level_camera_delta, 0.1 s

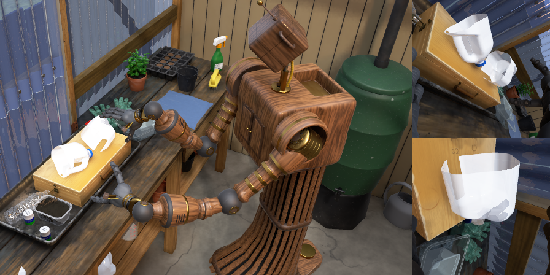R -295 1267 1709, -71 63 30, -62 -77 15, 126, tips 0 -80 142, 23 78 144, 0 78 144, -23 78 144. L -285 1284 1369, -69 11 72, 35 -82 46, 126, tips 0 76 145, 23 -74 146, 0 -74 146, -23 -74 147. Camera 1504, 5 60 80, 100 -8 0

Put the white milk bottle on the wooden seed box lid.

R502499499t500500500i500501500m500499501r500499500 L502500499500500500499t500500500i500500500m500500500r500500500
